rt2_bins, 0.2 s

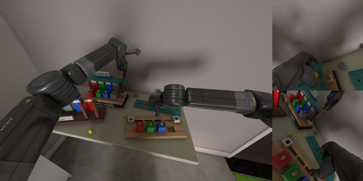R 479 -88 112, 8 -7 -99, 95 31 6, 39, tips 15 10 125, 15 83 125, 7 44 74, -10 40 64, -22 39 58. L 703 95 220, 0 0 -100, -100 -4 0, 35, tips 15 -12 124, 15 -81 125, 6 -43 74, -10 -40 66, -22 -39 60. Base. Camera 122 2 500, 81 2 -58, 3 -100 0

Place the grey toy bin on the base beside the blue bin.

0 150 120 129 119 121 154 153 128 128 128 128 128 128 128 128 128 128 128 129 128 128 129 128 128 128 128 128 128 162 128 128 128 128 128 128 128 128 128 128 128 128 128 128 128 128 128 128
